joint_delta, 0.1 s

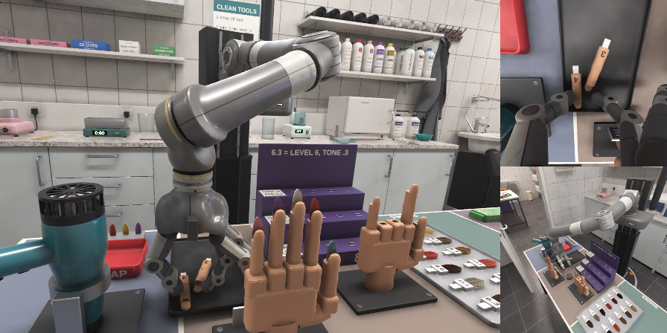R joints -7 93 -69 79 -70 -85 59, 581 -320 35, -7 2 -100, 27 96 0, 28, tips 0 -27 176, 30 124 157, 0 25 178, -30 125 157. Torso joints 897. Camera 998 -436 342, -86 45 -22, 45 89 5

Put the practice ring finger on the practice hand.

R494501504500500503504501t500499500i500499501r500500500
